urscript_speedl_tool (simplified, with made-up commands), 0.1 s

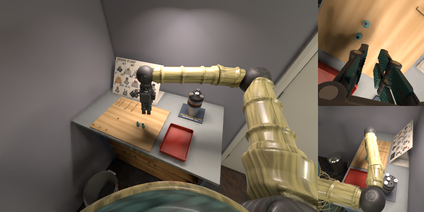R -73 511 516, -4 100 0, 11 0 99, 22. Base. Head -13 43. Camera 1524, 0 68 73, 100 0 0

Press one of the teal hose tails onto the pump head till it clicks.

speedl(in_tool([0.156, -0.072, 0.085, 0.00, -0.12, 0.00]), a=5)
rq_move(204)
set_base([0.000, 0.000, 0.00])
set_head([0.00, 0.00])
